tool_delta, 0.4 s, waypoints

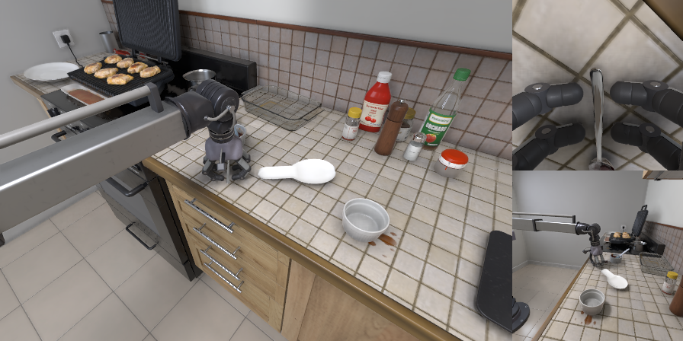R -88 477 526, -1 99 14, -100 0 -5, 18, tips 18 -17 129, 18 17 129, -18 18 130, -18 -18 131. Camera 476, -1 66 75, 100 2 0

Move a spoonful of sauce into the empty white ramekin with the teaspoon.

R500500498500500500502t500499501i500501501m500500500r500501500
